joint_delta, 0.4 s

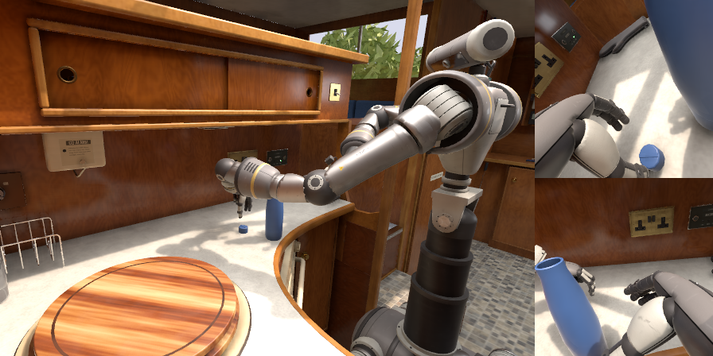R joints 87 -6 -121 100 -164 68 -8, 447 237 1035, 20 72 -67, 97 -26 0, 81, tips 13 -10 103, 18 89 104, 3 90 105, -11 90 102, -24 88 86. L joints 39 34 -6 55 68 -86 -73, 577 370 959, -2 -5 -100, -50 87 -3, 53, tips 13 -7 105, 20 -72 105, 6 -72 106, -9 -34 55, -18 -33 50. Torso joints 351. Camera -211 991 1345, 71 -66 -25, -67 -74 4

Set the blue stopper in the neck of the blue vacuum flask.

Rt500500500 L501497486503485511480501t500500500i500500500m500500500r500501500l500500500
